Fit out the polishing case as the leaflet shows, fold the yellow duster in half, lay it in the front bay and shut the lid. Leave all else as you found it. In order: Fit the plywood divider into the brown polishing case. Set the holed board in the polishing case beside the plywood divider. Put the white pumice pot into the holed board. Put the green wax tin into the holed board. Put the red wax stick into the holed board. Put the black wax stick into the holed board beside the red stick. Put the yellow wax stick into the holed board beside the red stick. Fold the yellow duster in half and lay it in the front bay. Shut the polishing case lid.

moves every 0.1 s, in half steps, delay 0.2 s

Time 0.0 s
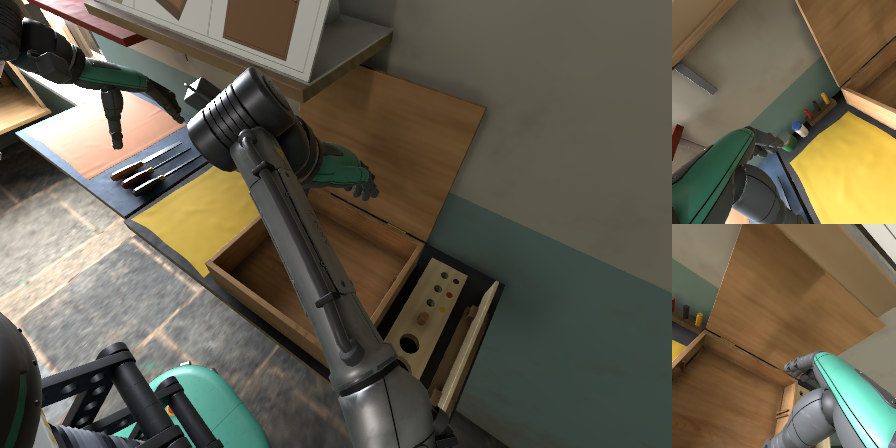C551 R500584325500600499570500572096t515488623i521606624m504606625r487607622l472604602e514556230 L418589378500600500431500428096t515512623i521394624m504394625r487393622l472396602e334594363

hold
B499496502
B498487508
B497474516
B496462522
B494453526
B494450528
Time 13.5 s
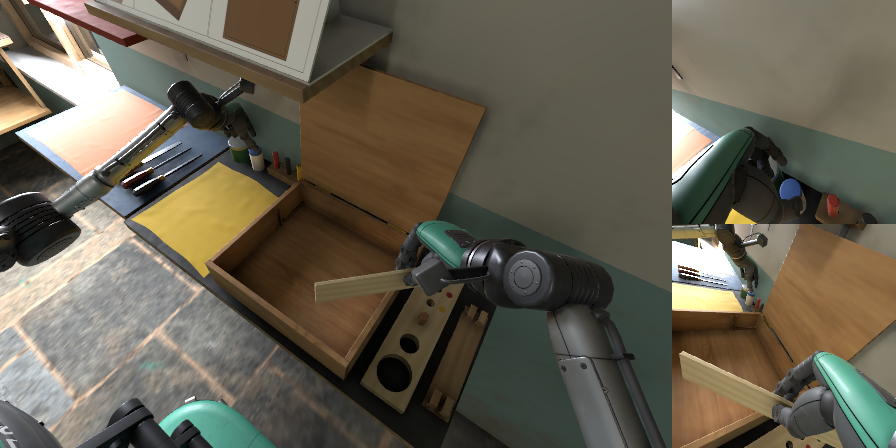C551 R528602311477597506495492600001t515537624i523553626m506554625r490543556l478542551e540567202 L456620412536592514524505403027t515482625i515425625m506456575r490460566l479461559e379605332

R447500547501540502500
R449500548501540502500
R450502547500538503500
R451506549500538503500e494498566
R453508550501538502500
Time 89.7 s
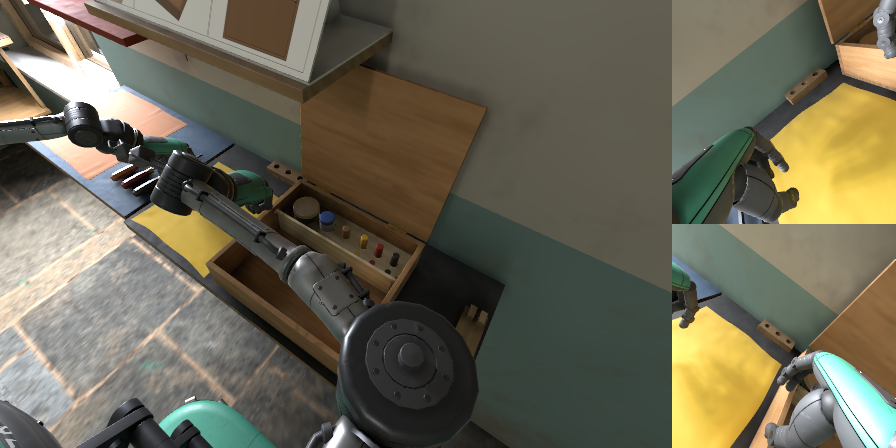C551 R457622354492600506549499587048t515515624i524578626m507578625r490540566l479539559e509568268 L417631386508600495429502430011t515472624i515434625m507457574r490460566l478461560e327567325

R473536525e462538516
R485524516e475536506
R495512506500502500500
hold
hold
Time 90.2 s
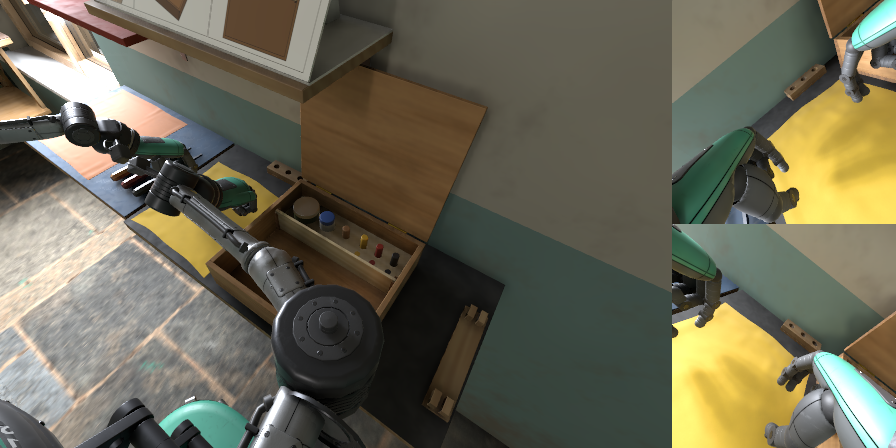C551 R451631360493600505549499587048t515515624i524578626m507578625r490540566l479539559e499575272 L416631386508600495429502430011t515472624i515434625m507457574r490460566l478461560e327567325

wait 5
Lt500502500i500498501m499499501
Lt500510501i500488502m499500511
Lt500524502i502477502m498485535
Lt500534500i505469500m499463547
Lt500531497i507475498m498442538
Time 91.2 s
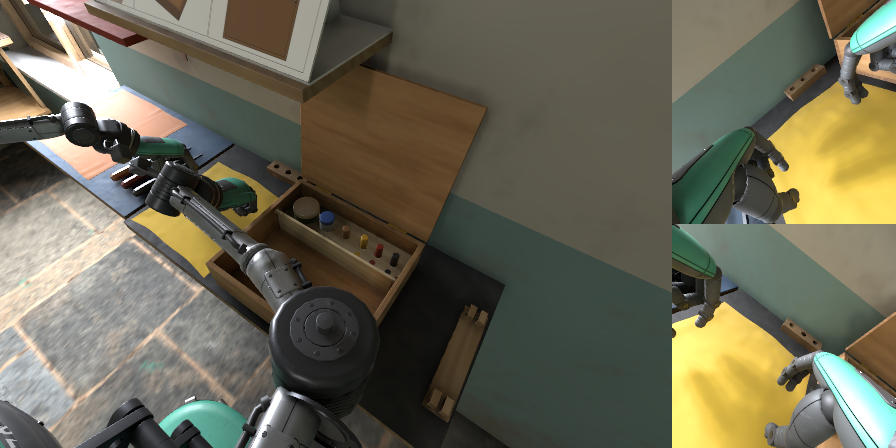C551 R451631360493600505550499587048t515515624i524578626m507578625r490540566l479539559e499575272 L417631386508600495429502430020t515477625i515427627m506457580r490460566l478461560e327567325

Li506482497m501455518
Li504492498m502473502
R500498500 Lm502488499
hold
hold
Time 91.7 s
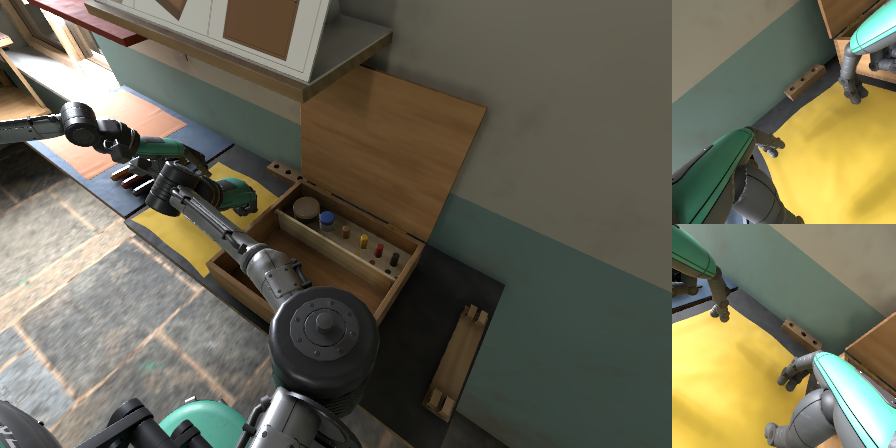C551 R451631360493600505550499587048t515515624i524578626m507578625r490540566l479539559e499575272 L417631386508600495429502430096t515512623i523395624m506398625r490460566l478461560e327567325

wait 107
R502502499 L498502501t500490501i500508501m500506500
R501504502 L498504501500500503500t500484501i500514501m500512500
R501506502 L500506500t500484501i500514500m500513500
R500508500500498500500e500516497 L501506502t500487500i501511500m500513500
R500508500e499524496 L498508501t500487500i501512500m500512500
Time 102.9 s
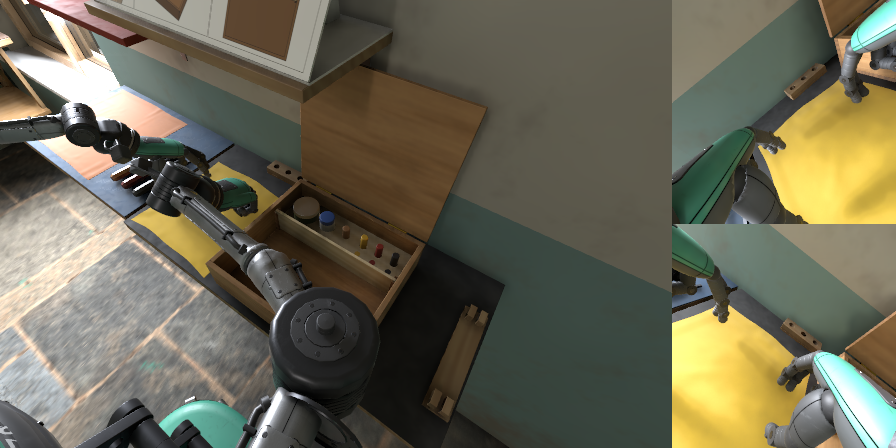C551 R451632360493600505550499587048t515515624i524578626m507578625r490540566l479539559e499575272 L416632387507600495429501430077t515498624i523408625m506405625r490460566l478461560e327567325

R501508502e498522497 L498508501t500493500i500512500m500512500
R501506502e498512497 L500506500t500494500i500505500m500506500
R500506500 L500508500t500497500i500504500m500505500
R500506500 L500508500m500501500
R500508500 L498508501t501489499i499507499m500505499r500500498l501500498
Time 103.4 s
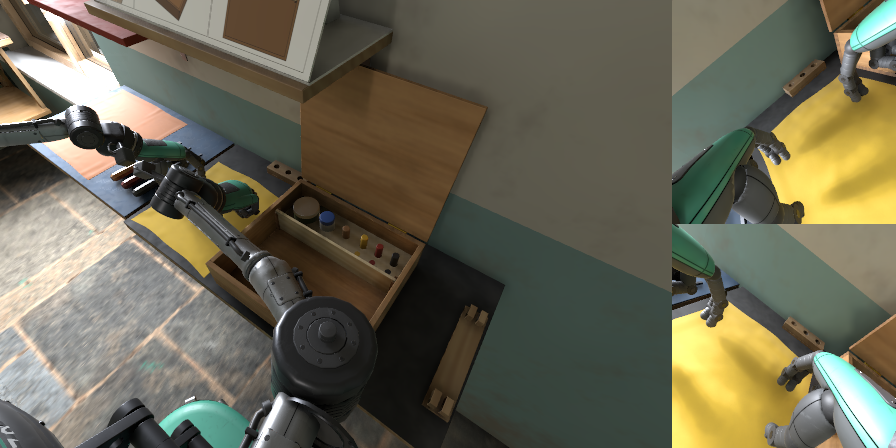C551 R451634361493600505549499587048t515515624i524578626m507578625r490540566l479539559e499579272 L416634387507600495429501430053t515487624i524420625m506418625r490460566l478461560e328568326

R500508500 L500508500t500499500i500501500m500501500r501500500l501500500
R500508500 L500508500t501491499i500504499m500506499r500500499l501500499
R500506500 L500508500t500505501i500497501m500500501r500500501l500500501
R500506500 L500506500
R500504500 L500504500
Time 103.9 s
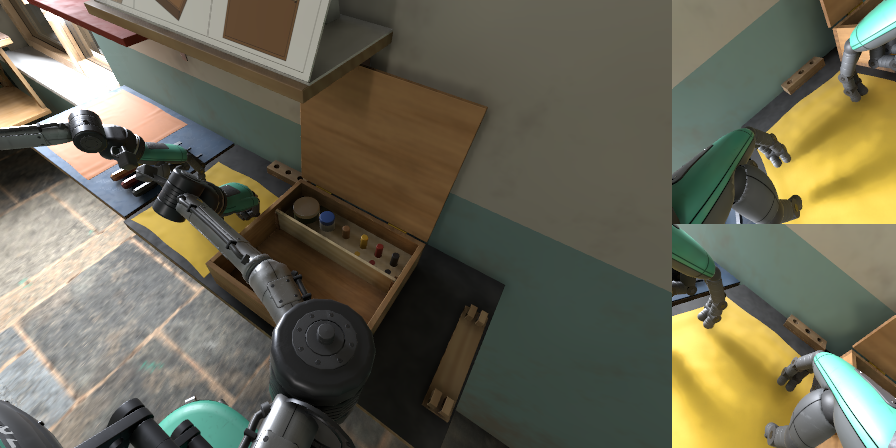C551 R451636361493600505549499587048t515515624i524578626m507578625r490540566l479539559e498580272 L416637387507600495429501430040t515479624i524425625m506424625r490460565l479461559e328568326

R500504500 L500504500t500502500i500499500
hold
hold
hold
R500500500
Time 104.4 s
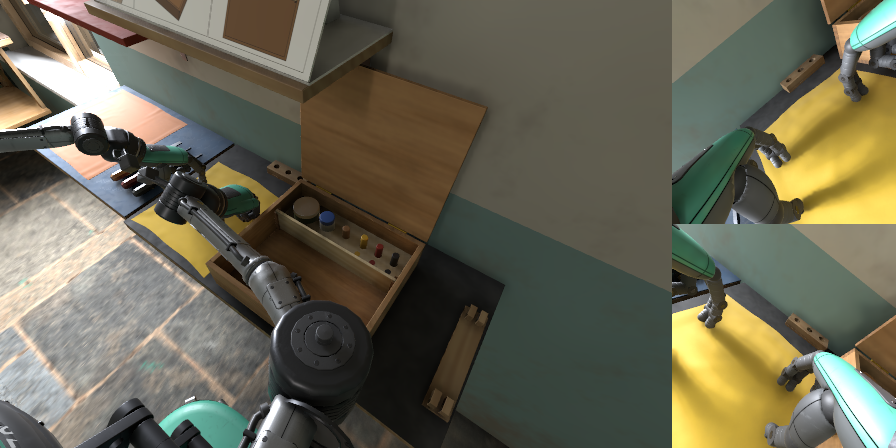C551 R451637361493600505549499587048t515515624i524578626m507578625r490540566l479539559e498581272 L416637387507600495429501430048t515485625i523422626m506422625r490460566l479461559e328569326

R500504500 L500502500
R500506500 L500506500
R500506500 L502508499m500499500
R500508500
hold
L500508500
hold
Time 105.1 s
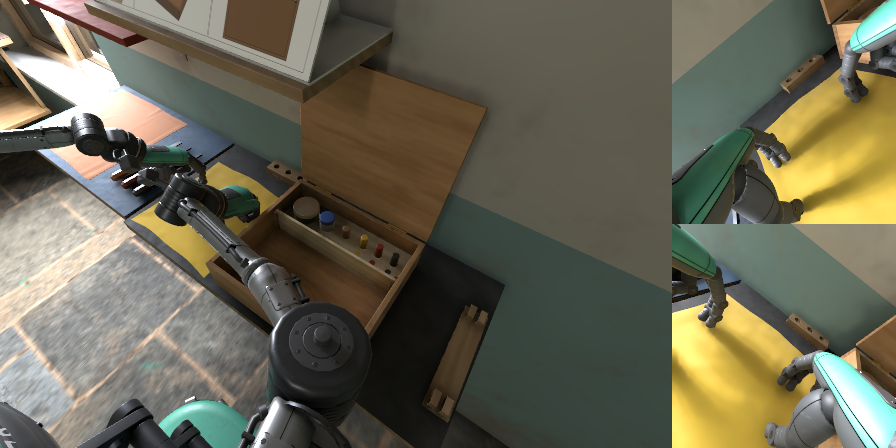C551 R451637361493600506549498587048t514515624i524578626m506578625r490540566l479539559e498581272 L416638387506600495429501430048t515485624i523422626m507422625r490460566l479461559e328569326

Lm501499500
Rm499500501
Rt501500501
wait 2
R499508498t501505500i500495500m500495500 L499508498t500495500i500505500m500504501
R496506495 L495508494
R494506492t501505500i500495500 L493506490498500501500i500505500m499505500
R493506490t500506500i500495500m500499500 L492508489t500495500i500506500
R492506489 L492508489t500496500m500506499
R492506489t500501500i500499500m500498500 L492506489t500496500i500503500
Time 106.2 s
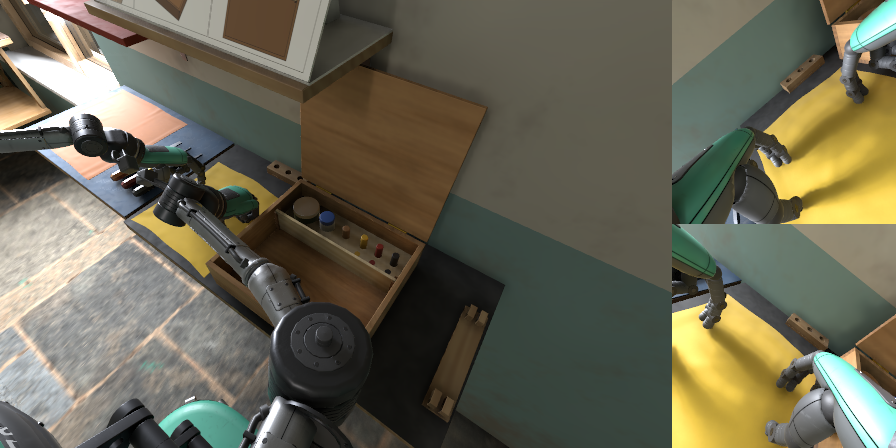C551 R451637360493600506549498587041t515519625i524573626m506578626r490540566l479539559e498581271 L416637386506600495429501430042t515481624i523427626m506421626r490460566l479461559e328568325

R493506490t501506498i500497499m500492498r500500499l500500499 L493506490
R494506492t501511497i499494498m500488498r500500497l500500497 L494506492m500505500
Rt501514496i499492498m500487497 Lm500505500
Rr500500497
Rt501507499i500496500m499493499r500500497l501501498
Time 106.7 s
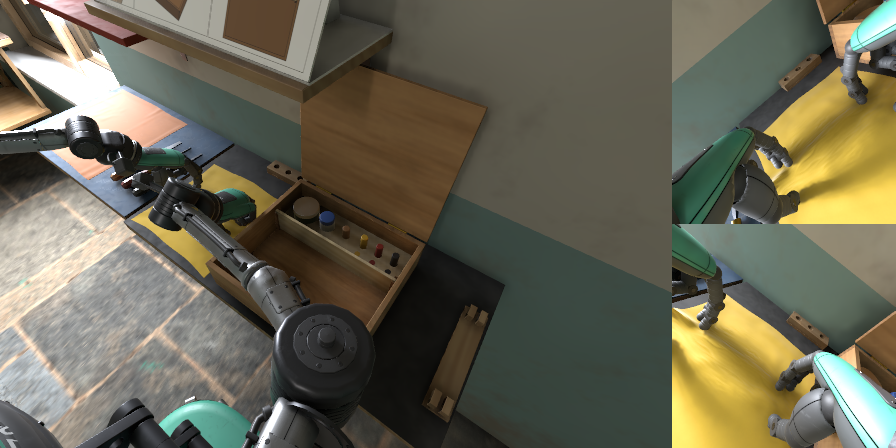C551 R449637358493600506549498587022t516532622i523565624m507573624r490540564l479539557e499582271 L415638385507600495429501430033t515475624i523431626m507424626r490460566l479461559e326567324

R497502500498500501500r500500497l501501498 Lm499506500
Rt500499501m500497500r500500497l501501498
Rt499497502m500497501r500500497l500500498
Rt499495502i500500501m500498501l500500498 Lt501497500i500503500m500503499
R499502498t500500501i500499500m500497500r500501498l500500498 L495508496497500502500t501491498i500505499m500505498r500500498l500500498
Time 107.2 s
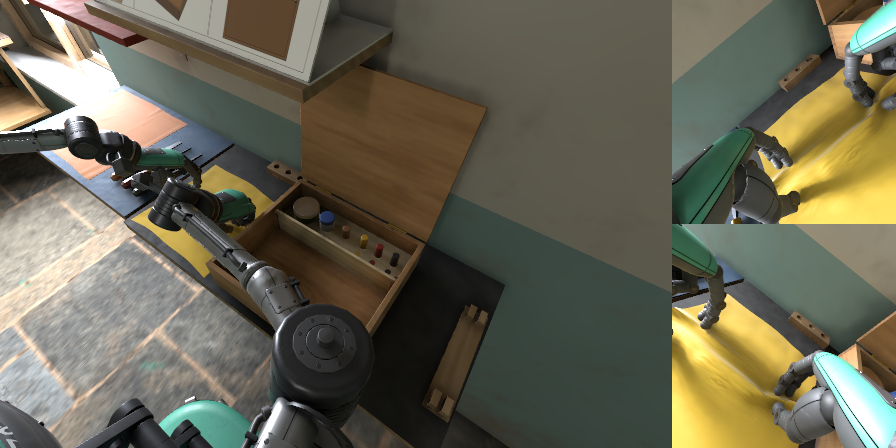C551 R449638358493600505549499587012t516538621i523561624m506569624r491540560l479541554e498582271 L415637385507600495429501430033t515476624i523431626m506425626r490460566l479461559e326567324

R499502498t500503500i500498500m500496500 L496506498t501487497i499507498m500508498r500500497
Rt500504499i500497499m500495499r499501499l500501499 L496504498l501500497
R499500498t500503499r499501499l500501499 L497502500i500503499r500500497
Rt500502499i500498500m500495499 Lt500498500i500502500r500500497l501499498
R499500498r500501499 L499500498m500503499l501499498
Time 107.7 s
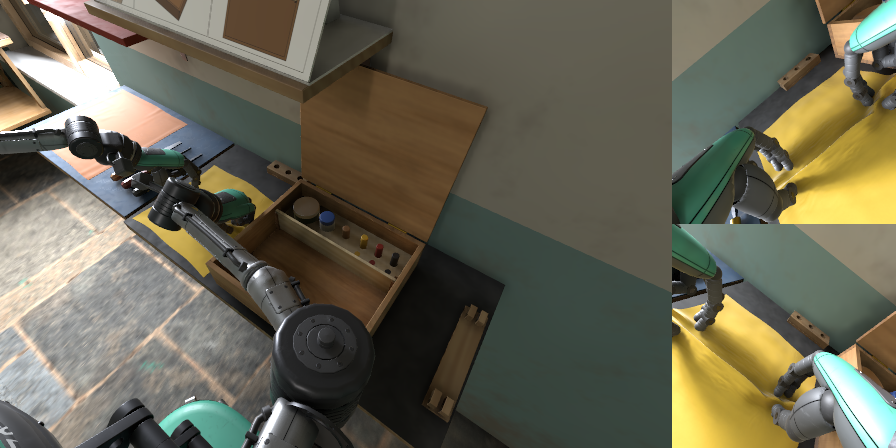C551 R449637358493600505549499587009t516538622i523559624m506566624r490541557l479541552e498582271 L414638385506600494429500430015t516463622i523438624m506430624r490460563l479461557e326567324

Rt500501500i500498500r500501499 Lt500499500m500503499r500500497l500500498
Rt500501500m500498500 Li500502500m500504500l500500498
Rt500502500r500501499 Lt500498500r500499497l500500498
Ri500498500r500501499 L500500500i500502500l500499498
Lm500502500r500499498l500499498
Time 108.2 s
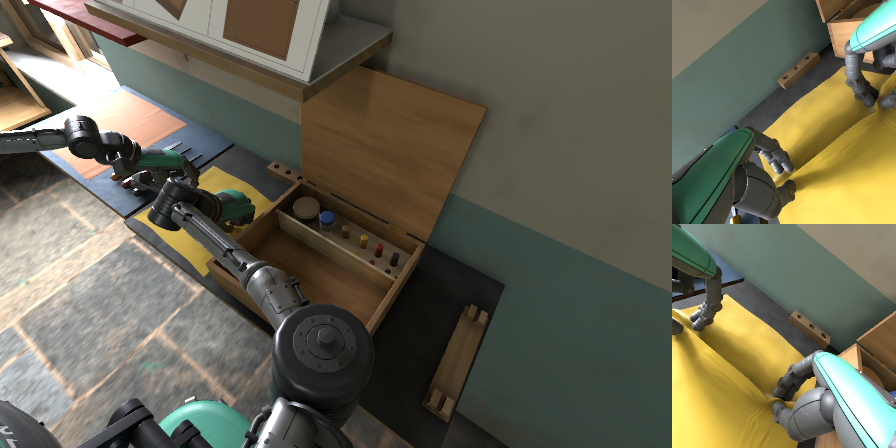C551 R449637358493600505549499587005t516539622i523557624m506562624r490542556l478542551e498582271 L414638384506600494429500430011t516462622i523440624m506433624r490460559l479460554e326567324

R500502500t500502500m500498500 L499502498t500498500i500502500m500503500
Rt500503499i500497499 Lr499499499l500499499
Lt500498500i500502500m500503499l500499499
R499502498m500498500 Li500502500m500503499r500499499
Lt500498500m500503499r500499499
Li500502500m500503500
Rt500503499
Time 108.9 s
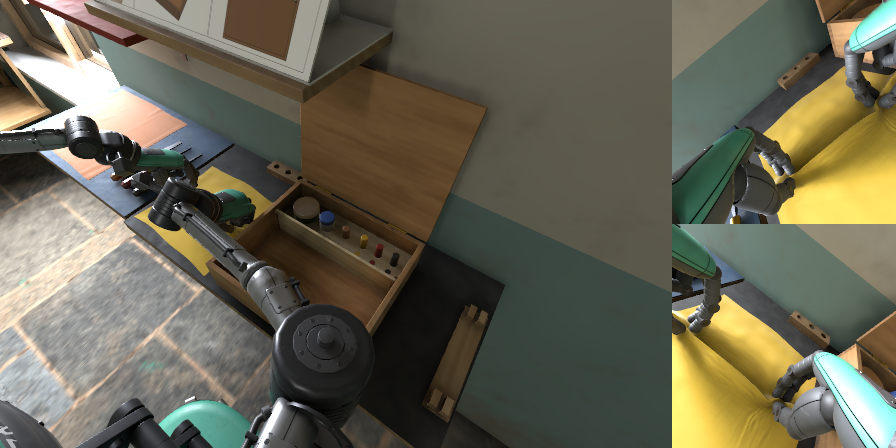C551 R449637358493600505549499587004t516540622i524556624m507561624r490543556l478542551e498582271 L414638384506600494429500430004t516459622i523444624m507437624r490458556l478458551e326567324

Lt500498500i500502500m499503500r500499500
Lt500497499m499504499
R499500498 L500500500i500503499
R499498498 L498496501t500497499m500504499
R499494498 L498492501
R500490500 L500488500
R500482500 L502482499
R502476499 L500476500t500497499
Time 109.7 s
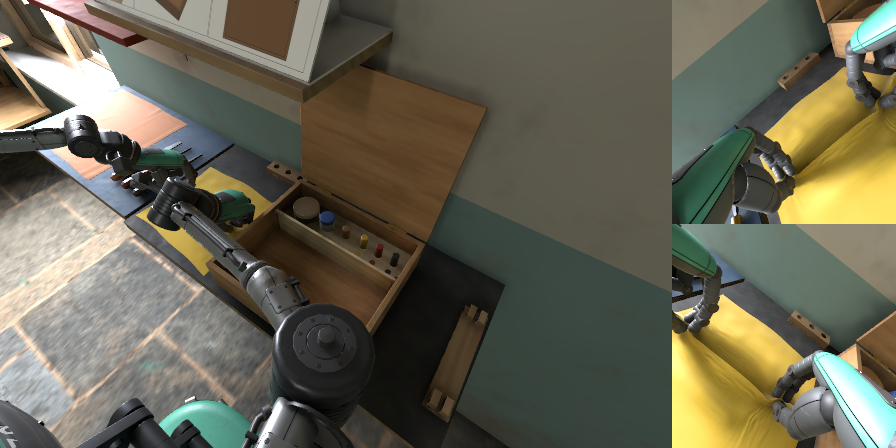C551 R449637358493600505549499587003t516540622i524556624m507560624r490543556l478542551e499581271 L414637384506600494429499430000t516458622i523445624m506441623r490457556l478458551e326567324

R500470500 L500470500
R500468500 L500468500
R500476500 L500476500i499503499
hold
hold
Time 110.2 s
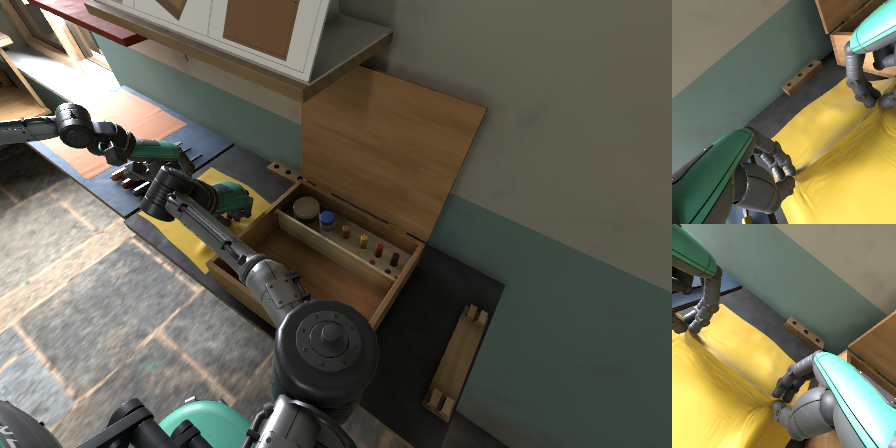C551 R449630358493600505549499587003t516540622i524556624m506560624r490543556l478542551e499579271 L414630384506600494429500430000t516458622i524445624m506441623r490457556l478458551e325565323

hold
L500498500
R500496500 L500496500
R499486498 L499486498t500497499
R499470498 L500472497
R500450497 L500450497
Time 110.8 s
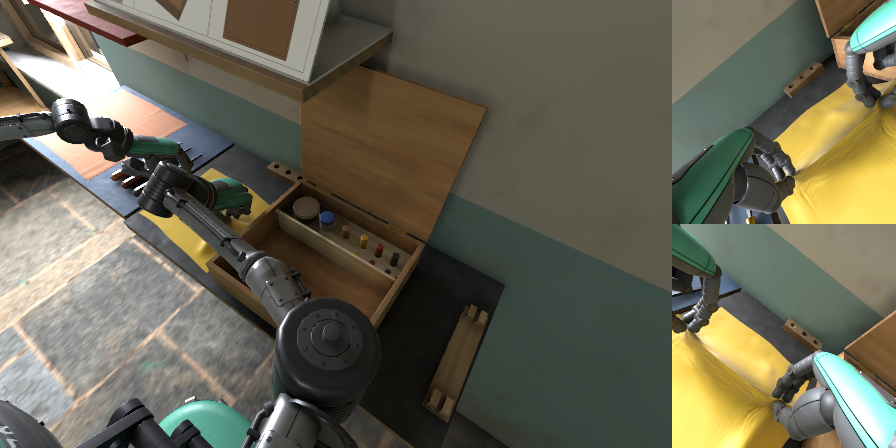C551 R449629358493600505549499587003t516540622i524556624m506560624r490543556l478542551e499578272 L414629384506600494429500430000t516458622i523445624m506441623r490457556l478458551e325565323

R500432497e508460504 L499432496
R497416492e509436506 L496416491
R493406488500498500500e511426504 L494406485
R491402482e510420500 L490404480502498499500
R492404479500498500500e508422497 L491406477
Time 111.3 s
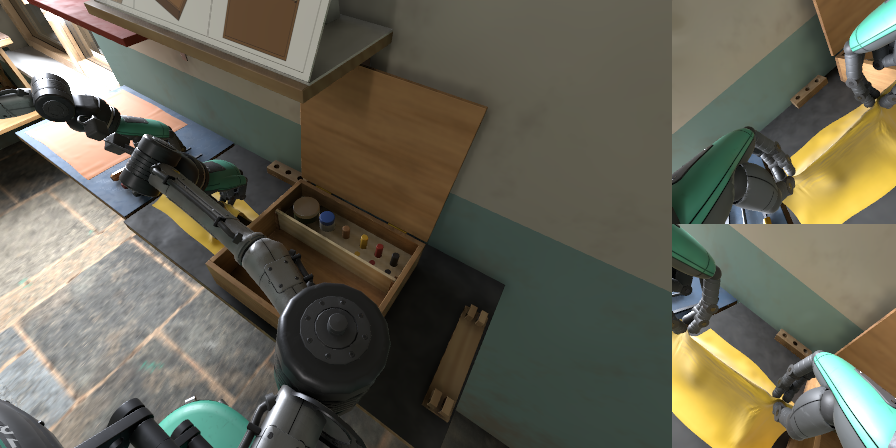C551 R448613357493600505549499587003t516540622i524556624m506560624r490543556l478542551e501567273 L414613383506600494429500430000t516458622i523445624m506441623r490457556l478458551e323562321

R492402479500498500500e502432496 L491404474502498499500
R495410474499496498500e506448491 L499412468500498500500
R519426461 L519428458
R545446449 L545450447500498500500
R567474443500500500500 L566476441
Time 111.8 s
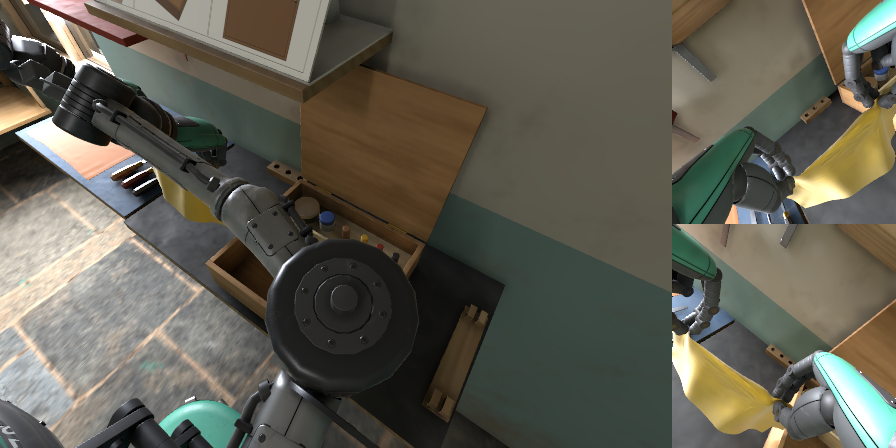C551 R447589351493600505547499588003t515540622i524556624m506560624r490543556l478542551e504551270 L413589377507600495430502428000t516458622i523445624m506441623r490457556l478458551e321559319

R576492441 L575492440
R579500439e574506435 L577502440
R579502439e569508432 L577502440
R579502439e566506424 L576500438
R579504439 L576500438
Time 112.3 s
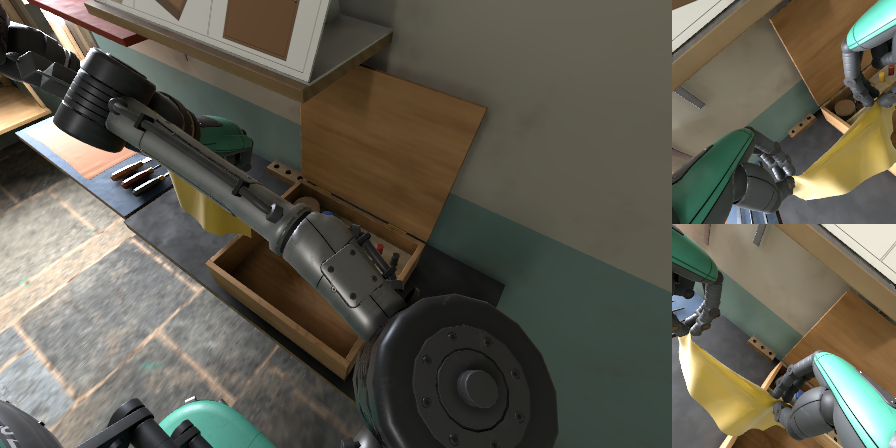C551 R466584335493600506547498588003t515540622i524556624m506560624r490543556l478542551e522552255 L432585360507600495431501428000t516458622i523445624m506441623r490457556l478458551e332563329

R579500439 L577500440e573510545
R576502438 L577502440
R576500438 L577500440
R577502440 L576502438
R577504440 L575502440
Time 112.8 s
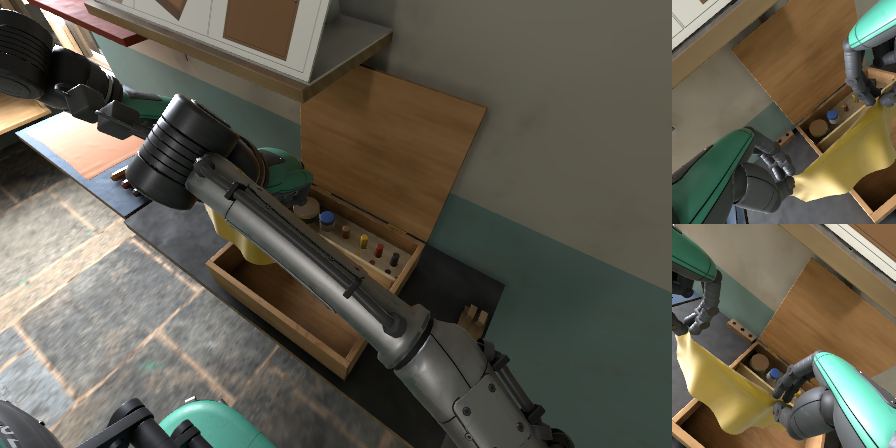C551 R486584319493600506547498588003t515540622i524556624m506560624r490543556l478542551e536555233 L453585344507600495431501428000t516458622i523445624m506441623r490457556l478458551e352567341

R570512440 L569512439
R548536444e515514409 L548534444
R522558449 L521558452
R496564458 L496566461500500497500
R481558467 L482560466
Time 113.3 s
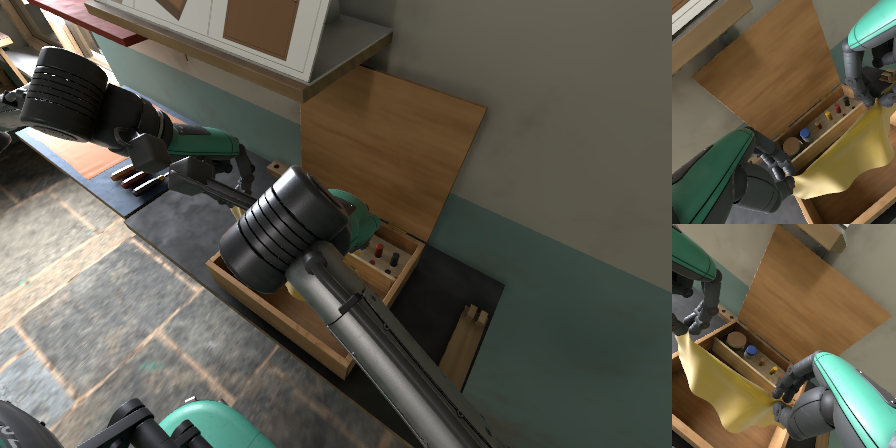C551 R501591304493600505547499588003t515540622i524556624m506560624r490543556l478542551e541560210 L467592329506600495430501428000t516458622i523445624m506441623r490457556l478458551e370570345

R479546476 L478546474
R486534481 L484534482
R498526497502500499500 L498524497502500499500
R510522513505500496500 L511522512503498498500e497502500
R519526526508500494500 L520526527506498495500
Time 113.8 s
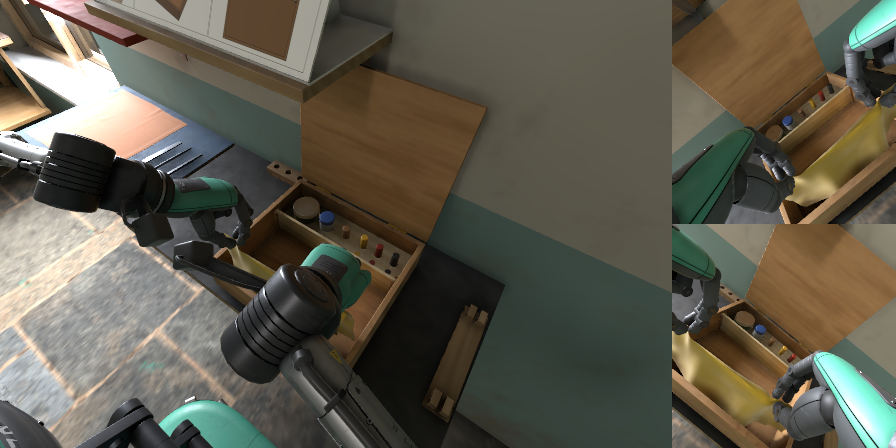C551 R497603298493600506547498588003t515540622i524556624m506560624r490543556l478542551e541564205 L464604323508600496430503428000t516458622i523445624m506441623r490457556l478458551e367576343

R522534533508500494500 L523532535508500494500
R525538537510500493500 L525540537510500493500
R525542537510500493500 L526540535510500493500
R525542534510500493500 L525542531510500493500
R523544531511500494500 L524544532510500493500
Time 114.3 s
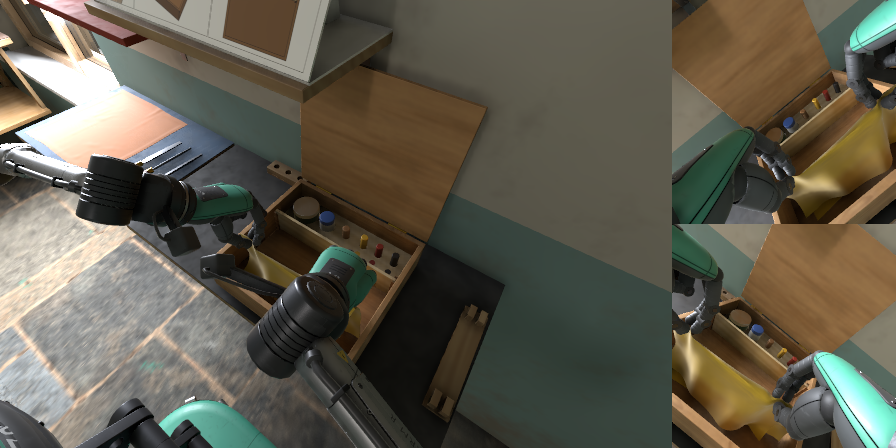C551 R503610306498599512546490588003t515540622i524556624m506560624r490543556l478542551e541568207 L469612331512599502431510428000t516458622i523445624m506441623r490457556l478458551e366579343

R521546529511500494500 L523546531510500493500
R520546527511500492500e497516510 L521544529511500492500
R518540524510500493500 L518540524510500493500
R516534521508500494500 L516536521508498494500
R511528514506502495500 L511526514505498494500
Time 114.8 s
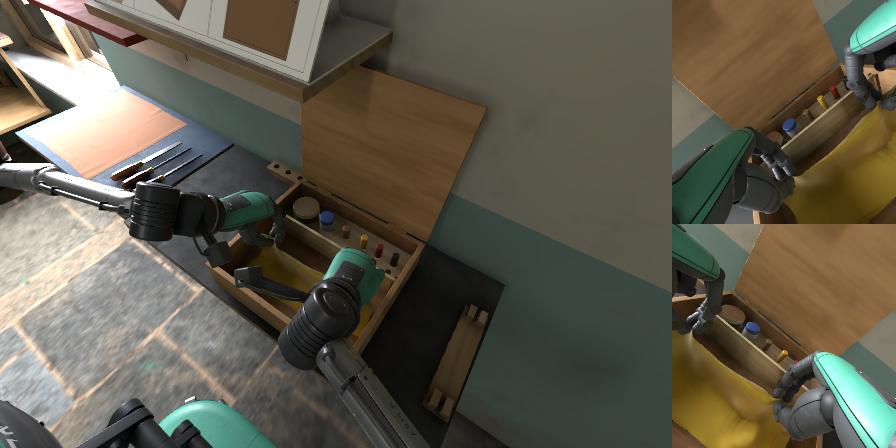C551 R509623315505598521545479587003t515540622i524556624m506560624r490543556l478542551e540573209 L476624340518598511432521430000t516458622i523445624m506441623r490457556l478458551e367585341

R507518510505500496500 L507518510504500495500
R504508505503500498500
L501502502502500499500
hold
hold
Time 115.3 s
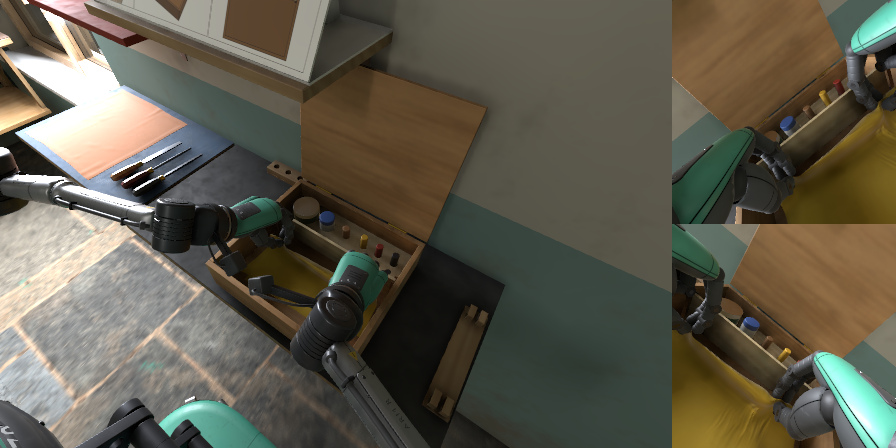C551 R511627317507597525545475586003t515540622i524556624m506560624r490543556l478542551e539576210 L478628342521597514433525431000t516458622i523445624m506441623r490457556l478458551e367587340

hold
Rt500498500i500501500m500502500r500499502l500500501 Lt500503500i500498500m500497501r500501502l501501502
Rt500491502i500508501m500506501r500499504l500499503 Lt499512502i501491501m500492502r500501504l501503504
Rt500486502i500512501m500508501r500498508l501498507 Lt499517502i501486501m500490502r500502508l500502505
Rl501498506 Lt499515502r500501505l500501504
Rr500500504 Ll500500502
Rr500500502l500500502 Lr500500502l500500502
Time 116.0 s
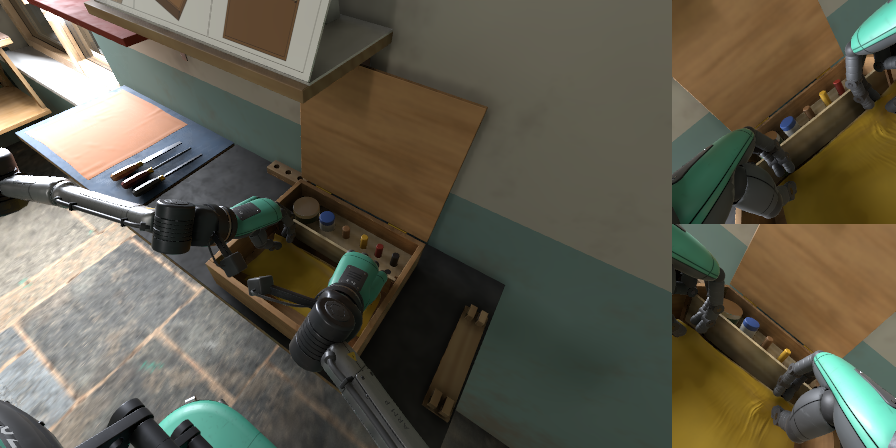C551 R511627317507597525545475586020t515530624i524565625m507566625r490541562l479540556e539576210 L478628342522597515433526431021t515470624i524435625m506433625r490459562l478460555e367587340

Rr500500502
R500494500l500500501 L500494500r500500502l500500502
R500476500 L500474500e502484506
R502454499501500502500 L496452501498502501500r500501501l501500501e497472510
R507436500506504508500 L480434500496508505500r500501501l501500501
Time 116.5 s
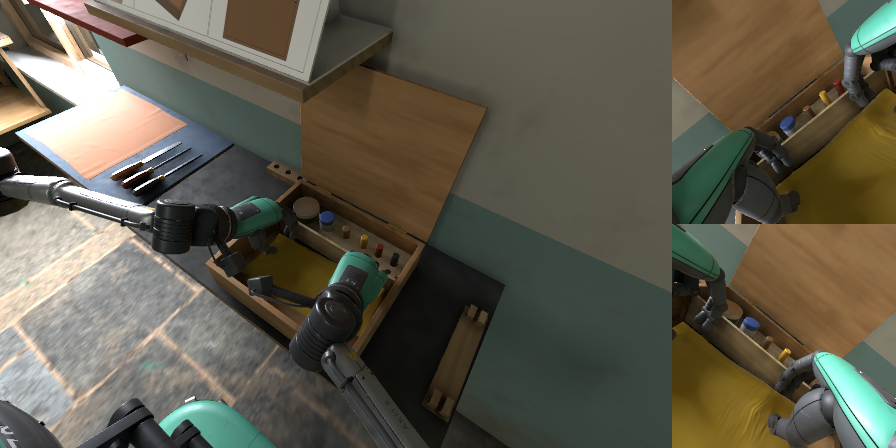C551 R511626317507597525545475586027t515526624i524568625m507568625r490541566l479539559e540575210 L478626342522597515433525431030t515476624i524431625m506431625r490459565l478460558e367586341

R514434499509506516500 L457430499492516509500
R528440504514510522500 L434436499485522514500
R542450506517512527500 L418446501482528516500
R553456508519512528500 L414450502480530517500
R559460509520512530500 L412450503480532517500
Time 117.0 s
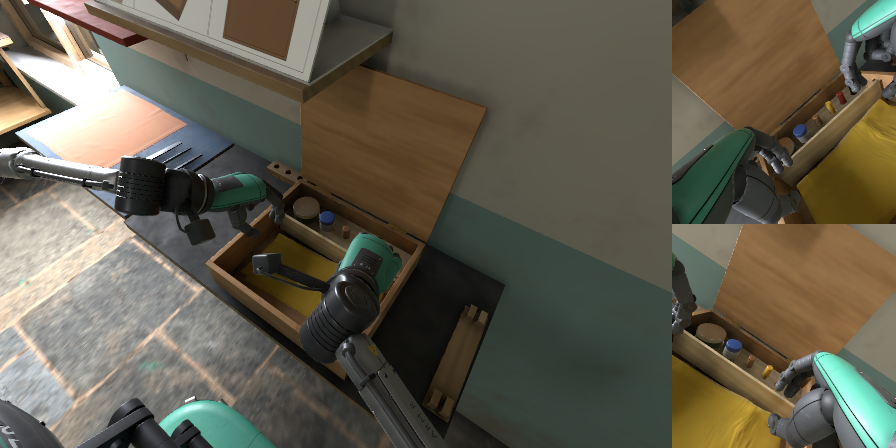C551 R516611318495594534554474580027t515526624i524568625m507568625r490541566l479539559e540571204 L465611342515599503422513439030t515476624i524431625m506431625r490460566l479460559e355575341

R559462509520512530500 L413450500479532518500
R559460509518514531500 L416450500480530517500
R556460508517514530500 L427456502482526516500
R554460509519514528500e498488481 L440464503485522514500
R553460511520512530500 L454472502487518510500
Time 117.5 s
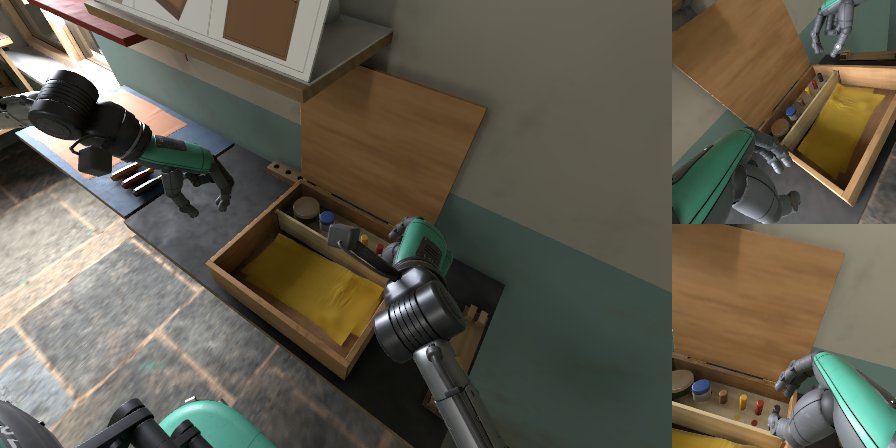C551 R530600321476583550569479569027t515526624i524568625m507568625r490541566l479539559e540569196 L444598342499599485408493460030t515476624i524431625m506431625r490460566l479460559e338566334

R553458511520512530500 L467480502490512507500
R550460513519512528500 L483490500
R548460517519514528500 L493496500
R544460519520514530500
R542458523520512530500
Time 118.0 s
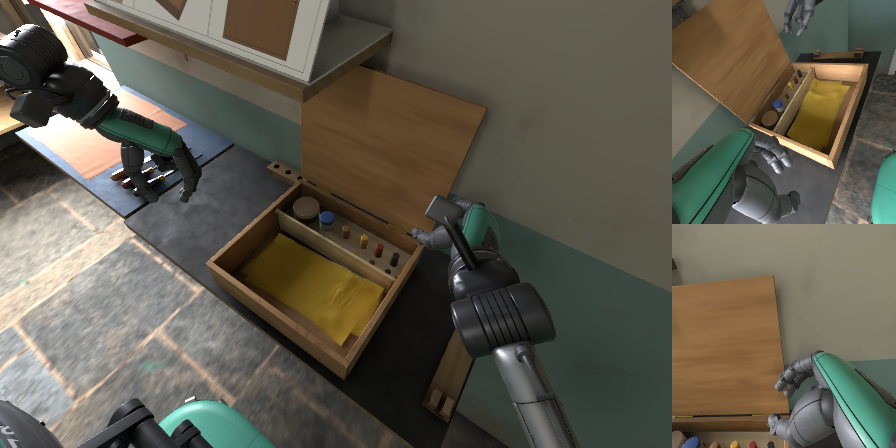C551 R543589325463565567581488557027t515526624i524568625m507568625r490541566l479539559e539568194 L436593342493597479406486469030t515476624i524431625m506431625r490460566l479460559e335564332

R541460525517512530500
R537460527517514530500
R532464526516512525500
R527470523514510522500
R520478517511508514500
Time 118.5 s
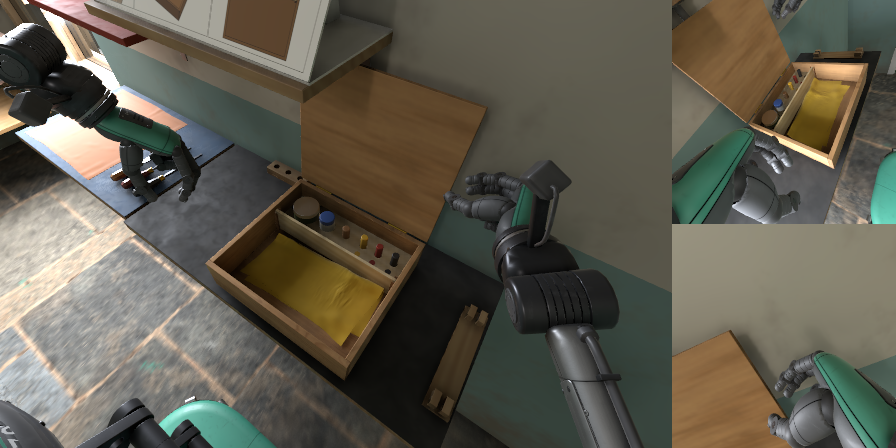C551 R552579332457544579588500548027t515526624i524568625m507568625r490541566l479539559e540569199 L436593342493597479406486469030t515476624i524431625m506431625r490460566l479460559e335564332

R514484512508506511500
hold
hold
hold
hold
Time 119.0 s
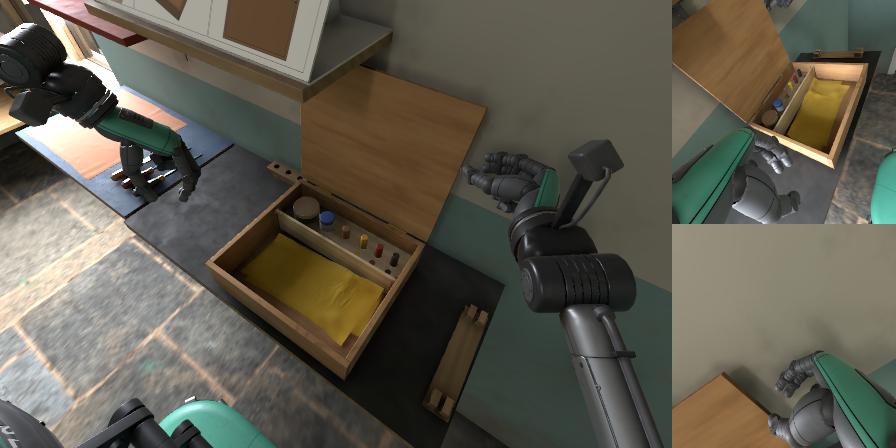C551 R556574335457534584590507544027t515526624i524568625m507568625r490541566l479539559e540569201 L436593342493597479406486469030t515476624i524431625m506431625r490460566l479460559e335564332

R498498501
R492498506 Lt500504500i500496500m500496500
R484496512
R476498518e501496514
R473496520
R475496516
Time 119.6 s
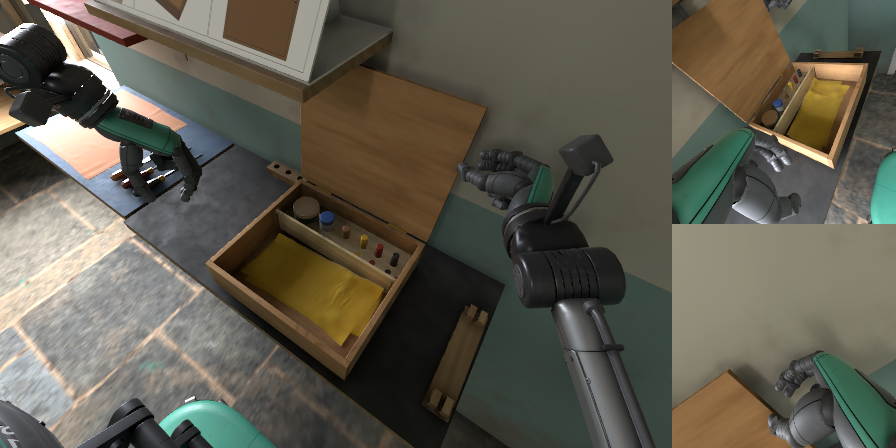C551 R552574338457534584590506544027t515526624i524568625m507568625r490541566l479539559e540569203 L436593342493597479406486469037t515479624i524427625m506427625r490460566l479460559e335564332

R481498512
R484498499503498498500
R485498486506494495500
R479498468513492490500
R469496455520490487500
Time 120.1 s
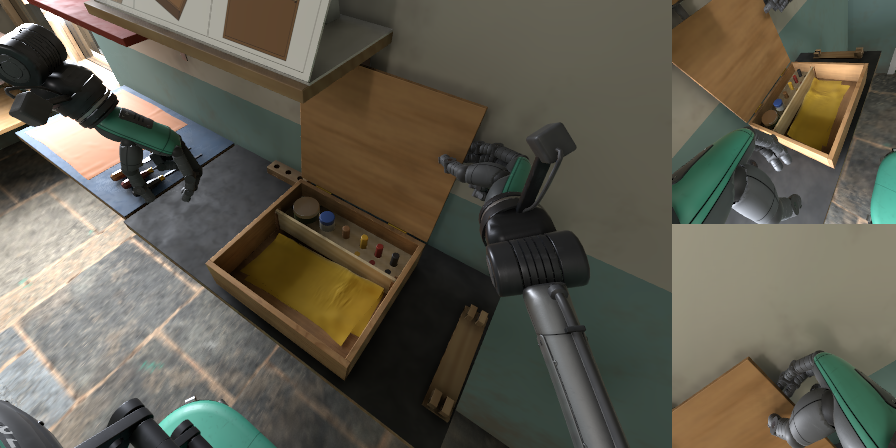C551 R548573339456533584589504545027t515526624i524568625m507568625r490541566l479539559e540570204 L436594342493597478406486469038t515480624i524427625m506427625r490460566l479460559e335564332

R457502442524486482500
R451508434526486481500
R455514439522488483500
R461518451516490485500
R469518461513490488500
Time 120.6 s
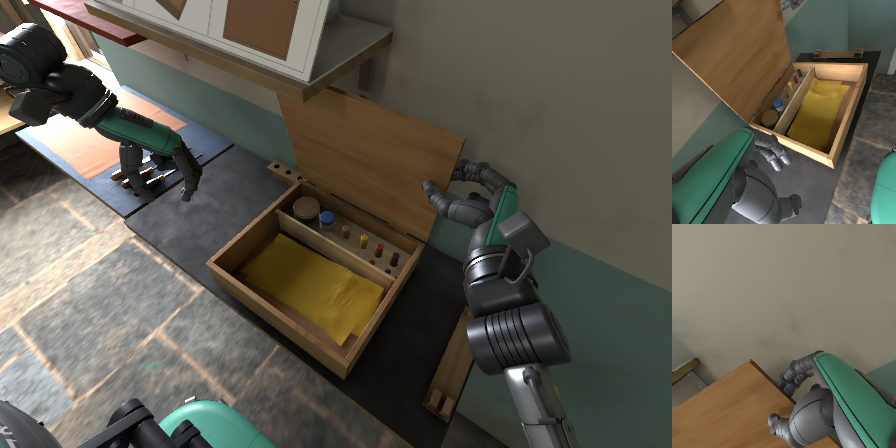C551 R537575324451523584582480553028t515525624i524568625m507568625r490541566l479539559e537575188 L436593342493597479406486469038t515480624i524427625m506427625r490460566l479460559e335564332

R471520464514492489500
R471524461514494489500
R473528460513494488500
R473530460512494486500
R469540455515492484500
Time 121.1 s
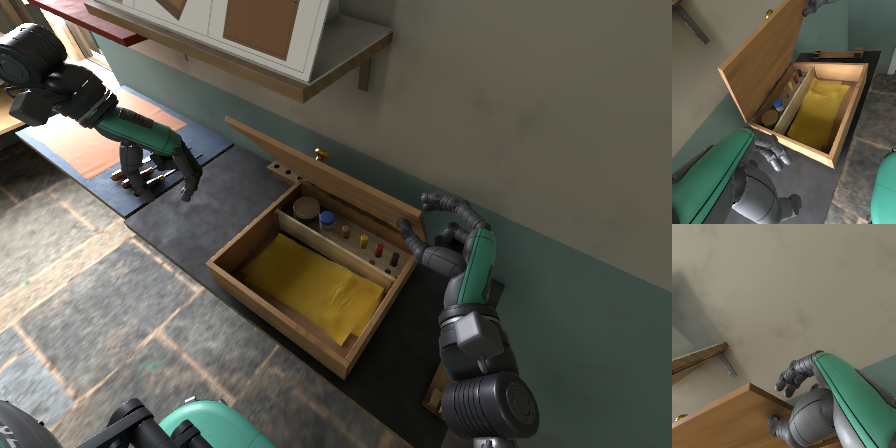C551 R529580315448519583576466555029t514524624i524568625m507568625r490541566l479539559e530586178 L436594342493597478406486469038t515480624i524427625m506427625r490460566l479460559e335564332

R463556447517492480500t501502500
R463570447518494477500e412592466
R467576452518494477500
R473574463514494479500t502503500 L513498490
R477564472511494482500 L532498479
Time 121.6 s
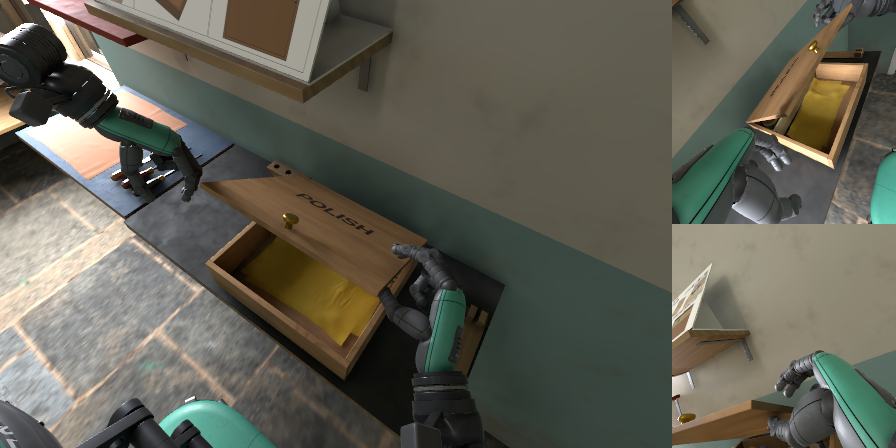C551 R519596301446518582563444553030t514523625i524568625m507568625r490541566l479539559e512606169 L436593342493597478406486469038t515480624i524427625m506427625r490460566l479460559e335564332

R484550482508496487500t502504499 L555500464e550504530
R492536489506496491500t503504499 L575500450e569504539
R495520494504498495500 L586500441e585506541
L591500438e596506538
Rt502504500 L591498438
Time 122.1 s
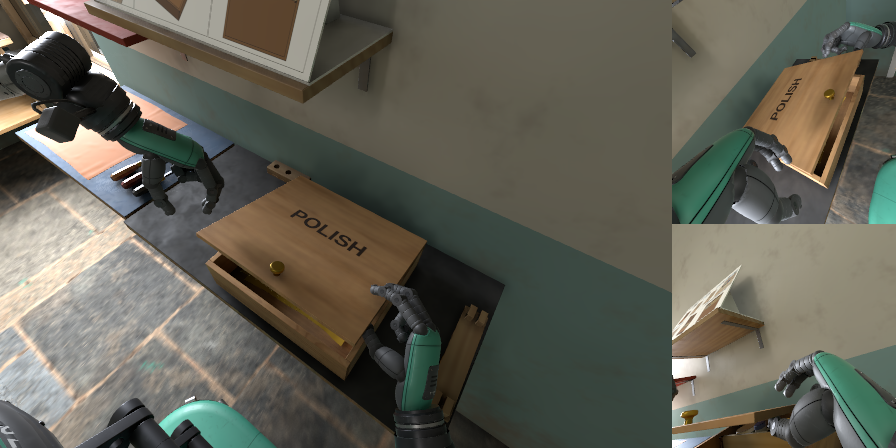C551 R516607298446518582556435551028t515525624i524568625m507568625r490541566l479539559e501614168 L453594330492597478406486470038t515480624i524427625m506427625r490460566l479460559e349565340

L591498438
Rt503504500 L589502439
L587508440
L570524450
L548538464
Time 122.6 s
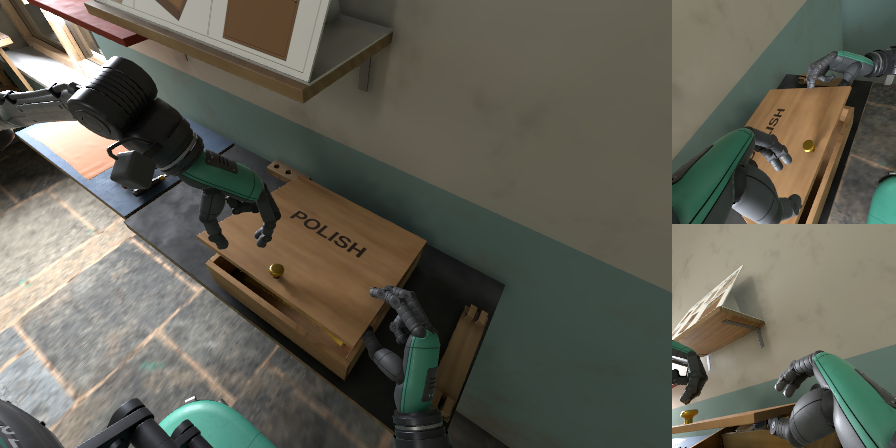C551 R516607297446518582556435552028t515525625i524568625m507568625r490541566l479539559e501614168 L477595315492597479406485470038t515480624i524427625m506427625r490460566l479460559e377566346

L527544480
Rt502504499 L514538489
L505524494e502506499
L500510497499502498500e493500500
Lt501498500
